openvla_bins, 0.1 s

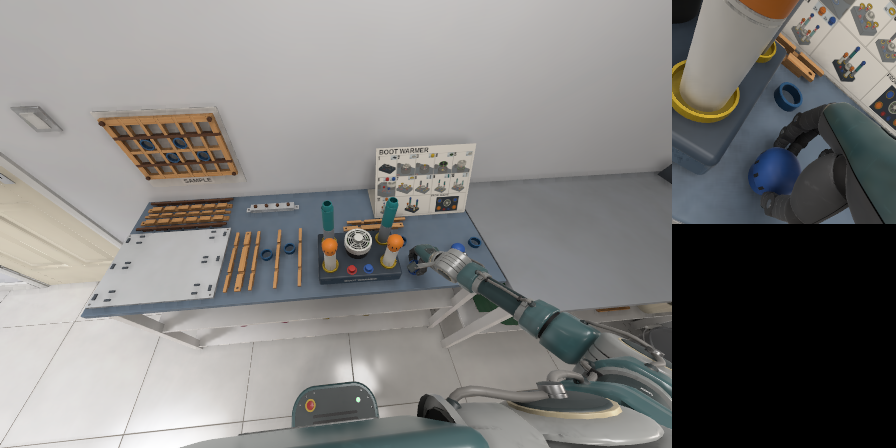R 294 153 822, 0 62 78, -9 -78 62, 42, tips 15 19 124, 24 75 125, 6 76 125, -10 40 62, -21 40 55. Base. Camera 786, 0 -62 -78

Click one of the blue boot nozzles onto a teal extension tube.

125 118 115 128 128 128 72 128 128 128 128 128 128 128 128 128 128 128 127 128 127 127 128 128 128
